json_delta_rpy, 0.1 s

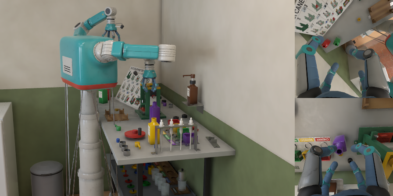R 326 -205 210, 1 0 -100, 89 46 1, 46, tips 0 -29 123, 30 0 123, 0 30 123, -30 0 123. L 310 348 479, -1 0 -100, -1 -100 0, 38, tips 0 25 123, 63 0 123, 0 -27 123, -63 0 123. Base. Camera -792 -2230 646, 47 86 -21, 88 -48 0

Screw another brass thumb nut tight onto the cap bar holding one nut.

{"right": {"position": {"x": -7.9, "y": -18.5, "z": -10.0}, "rotation": {"roll": -0.1, "pitch": 0.1, "yaw": 10.2}}}
